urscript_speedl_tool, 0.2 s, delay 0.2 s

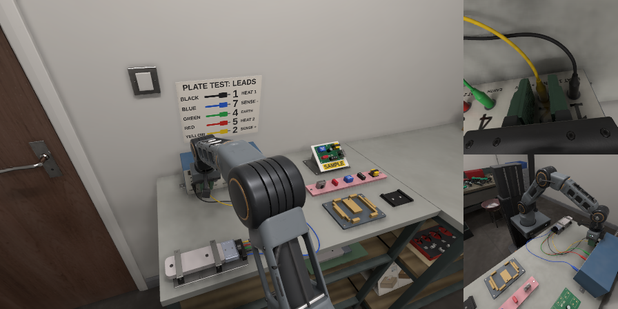R -94 527 578, -6 98 20, -95 0 -30, 22. Base. Camera 586, 0 56 83, 100 0 0

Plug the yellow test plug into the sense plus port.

speedl(in_tool([0.102, -0.048, -0.154, 0.00, 0.00, 0.00]), a=5)
rq_move(93)
set_base([0.000, 0.000, 0.00])
